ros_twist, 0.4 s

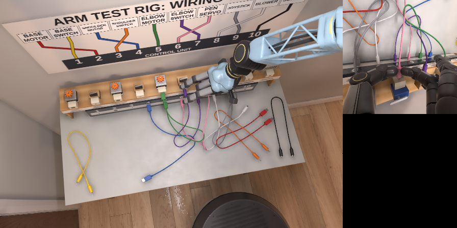R 709 91 140, 3 37 -93, 9 92 38, 5, tips 0 -16 157, 30 95 176, 0 11 159, -30 95 176. Base. Camera 362 338 1157, 28 -8 -96, -27 -96 0

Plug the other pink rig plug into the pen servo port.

twist: {linear: {x: 0.021, y: -0.001, z: 0.000}, angular: {x: 0.00, y: 0.00, z: 0.00}}
gripper: {position: 0.000}
thumb: {thumb_x: 0.000, thumb_y: 0.000, thumb_z: 0.000}
index: {index_x: 0.000, index_y: 0.000, index_z: 0.000}
middle: {middle_x: 0.000, middle_y: 0.000, middle_z: 0.000}
ring: {ring_x: 0.000, ring_y: 0.000, ring_z: 0.000}
cmd_vel: {linear: {x: 0.000, y: 0.000}, angular: {z: 0.000}}
